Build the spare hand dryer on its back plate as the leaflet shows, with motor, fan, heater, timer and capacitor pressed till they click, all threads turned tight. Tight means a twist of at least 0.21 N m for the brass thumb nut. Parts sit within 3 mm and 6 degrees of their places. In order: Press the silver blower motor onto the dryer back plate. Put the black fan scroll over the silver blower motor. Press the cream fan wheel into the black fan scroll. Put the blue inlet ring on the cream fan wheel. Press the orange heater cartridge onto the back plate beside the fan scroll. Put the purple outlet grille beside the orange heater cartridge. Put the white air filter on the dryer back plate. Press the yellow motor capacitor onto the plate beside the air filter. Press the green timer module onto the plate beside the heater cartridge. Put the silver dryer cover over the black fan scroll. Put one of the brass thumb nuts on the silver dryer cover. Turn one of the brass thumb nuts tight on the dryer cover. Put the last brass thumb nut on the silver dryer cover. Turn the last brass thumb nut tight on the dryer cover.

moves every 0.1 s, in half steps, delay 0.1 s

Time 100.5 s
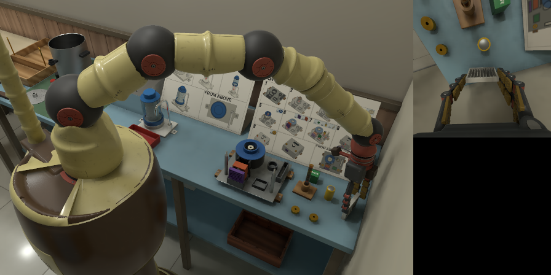C542 R617724424508599491571500571079e528590421

hold
hold
hold
hold
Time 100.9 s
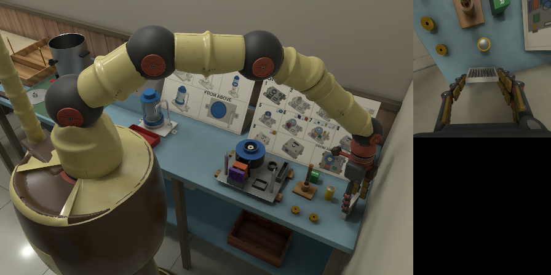C542 R617724424508599491571500571079e528590421

hold
R497472500
R497444500
R497412500
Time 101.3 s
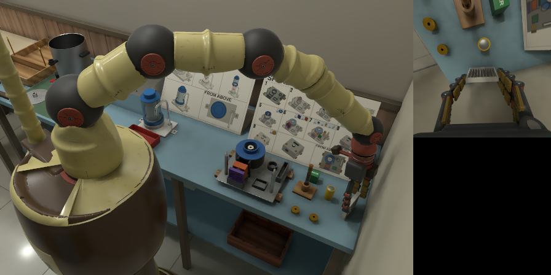C542 R617719424509599491570500571079e527586421

R494400500
R494392500500500500500
R493394501
R488402508
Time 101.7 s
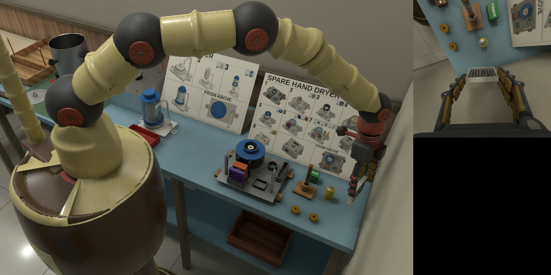C542 R617700424510599491570499571079e523574421

R476414516501498501500
R462432526501494501500
R448450535499492501500
R433470549499490501500
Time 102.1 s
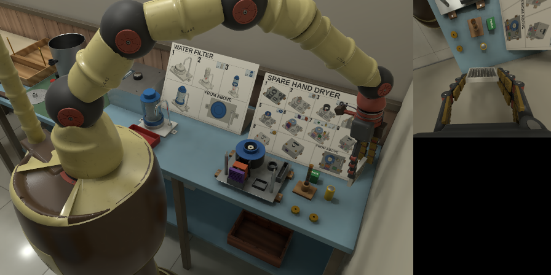C542 R610683429510599492568499574079e514558423

R423482558501490501500
R416492562501488501500
R414496563501488501500
R410498564500488503500
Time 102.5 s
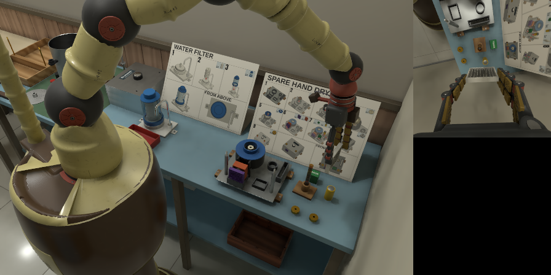C542 R593682442511599493561499579079e504548428

R410498564500488503500
R414502563500488500500
R419508559501488501500
R431522548501490501500
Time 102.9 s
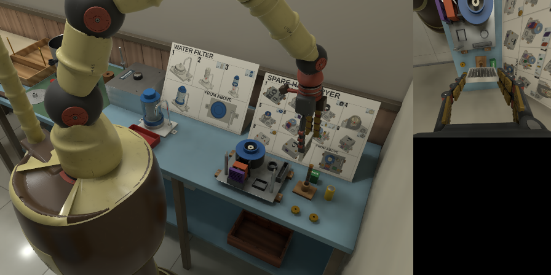C542 R575683455511599493554500584079e495542435

R447540537501492501500
R465560523501494501500
R482570513
R491568505
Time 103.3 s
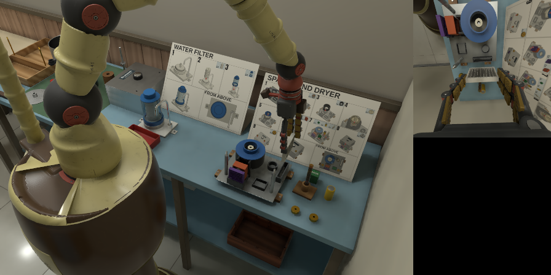C542 R567695461511599494550500587079e496547439

R494562500
R496550498
R496538498
R497526500
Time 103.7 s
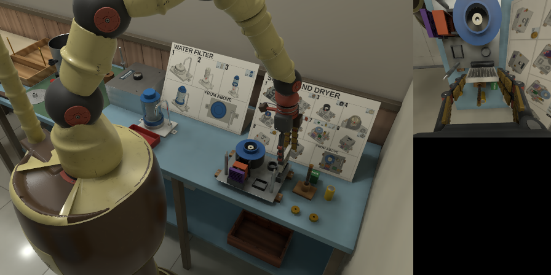C542 R567707461510599494550500586079e501554441

R497514500
R497504500
hold
hold
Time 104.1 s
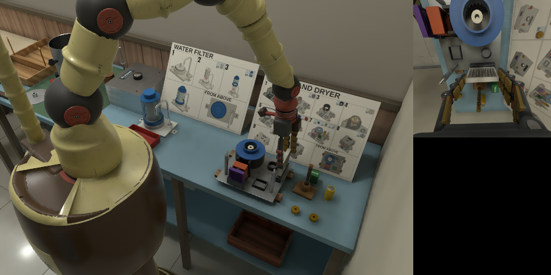C542 R567710461511599494550500587079e502556442

R497496500
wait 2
R499498501
R497502503
R497506503
R497508503
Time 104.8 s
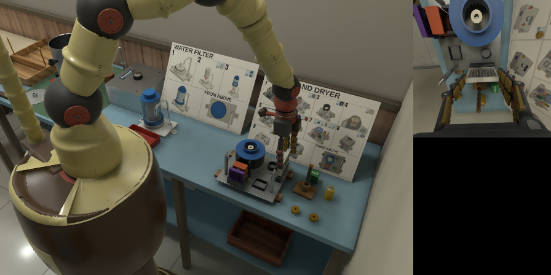C542 R567711462511599494550500586079e502557442

R497508500
R497508500
R496508498
R496508498
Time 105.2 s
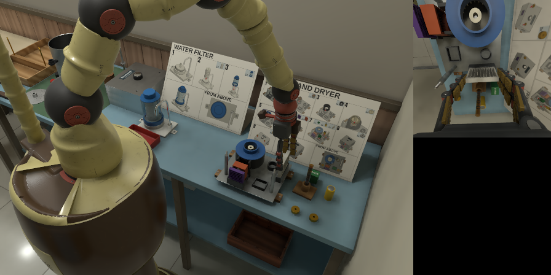C542 R567713462511599494550500586079e503559443

R497508500
R497506500
R497506500
R497508500
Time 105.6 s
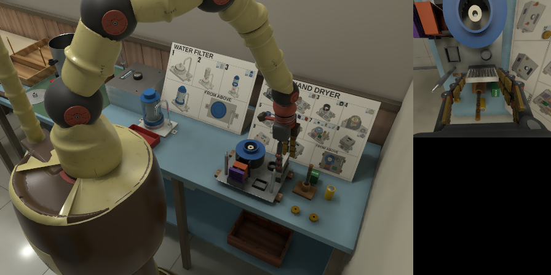C542 R567716462511599494550500586079e504560443

R497508500
R497508500
R497508500
R497508500
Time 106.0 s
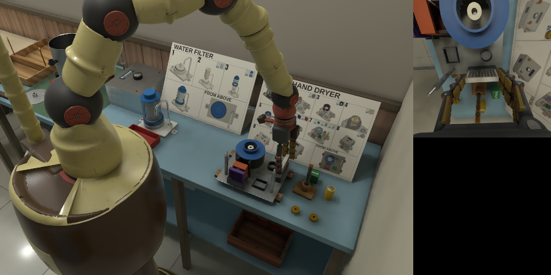C542 R567718462511599494550500586079e505562443

R497496500
hold
hold
hold
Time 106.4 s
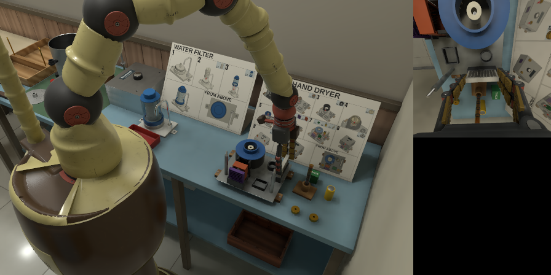C542 R567718462511599494550500586079e505562443

hold
hold
R497496500500500500510
hold
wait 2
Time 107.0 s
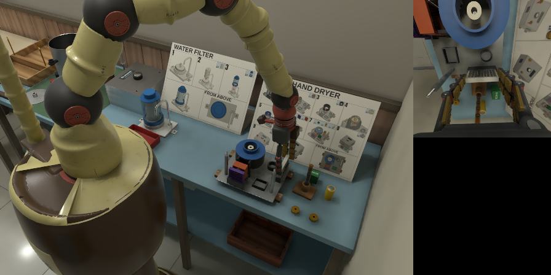C542 R567718462511599494550500586080e505562443

hold
hold
hold
hold
R496474498
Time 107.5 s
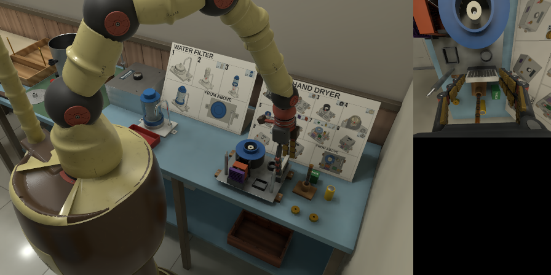C542 R567718462511599494550500586089e505562443

R496448498
R497422500
R497410500500498500495
R506410495499496501500
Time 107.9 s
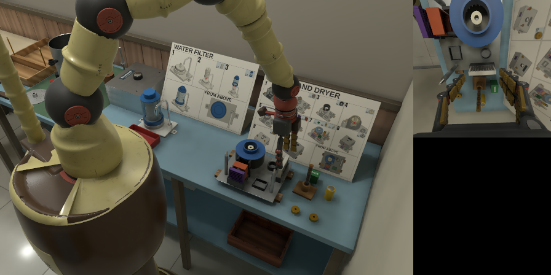C542 R567704462511599495550499587089e499552441

R516420488500492503481
R535444477501486504500
R552466465500480506467
R565488453501474507500
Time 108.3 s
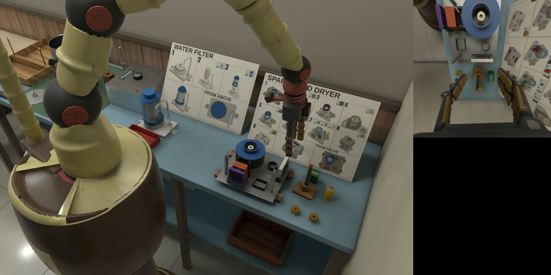C542 R574692457509599496541500591071e499547436

R577500448501468507475
R580506445501466507500
R577506445503466506500
R571510447501468504500
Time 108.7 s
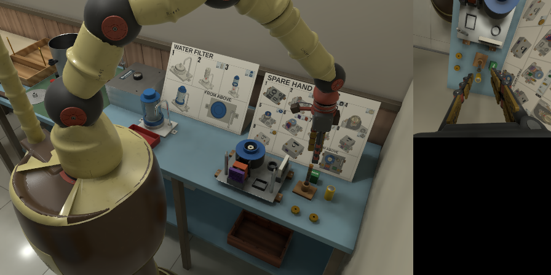C542 R589693448504600499520500598046e507553431

R564518454501472504500
R547536466500478503500
R533554476499486501500
R513568488500492500500
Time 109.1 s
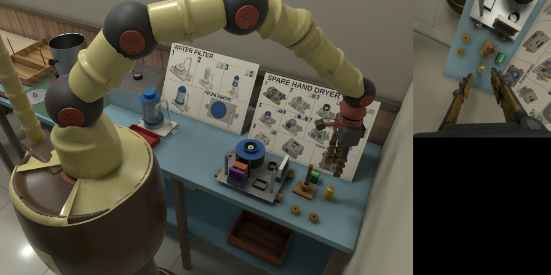C542 R602700439500600500501500600046e518565425

R503570497
R497560500
R494546500
R496530501
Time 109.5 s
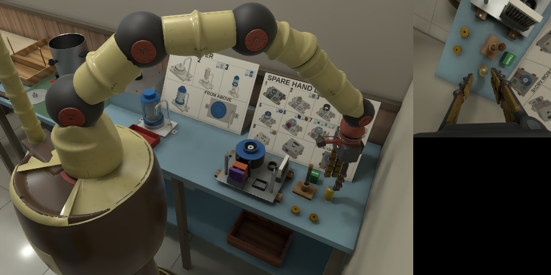C542 R604715438499600501499499600046e523578425

R496518501499500499500
R497506500
hold
hold
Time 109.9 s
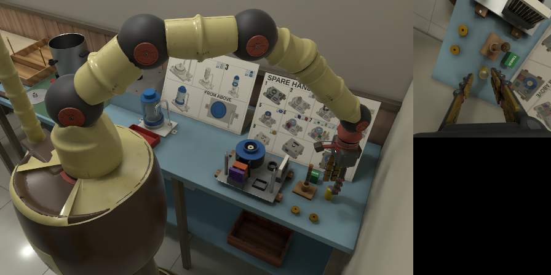C542 R604718438500600500499500600046e524580425

hold
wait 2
R499500501
R500504506
R500506506
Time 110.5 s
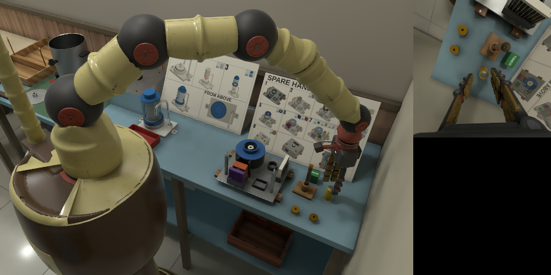C542 R604719438500600500499500600046e524581425

R503504506
R501504504
R499506501
R496508498
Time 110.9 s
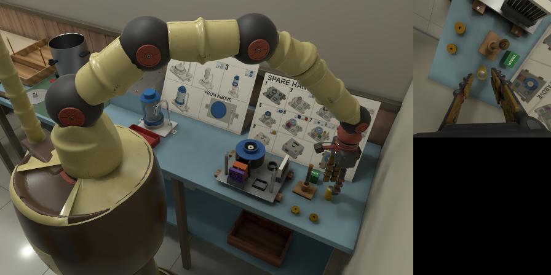C542 R605721439500600500499500600046e525583426

R496508498
R496508501
R497508500
R497506500
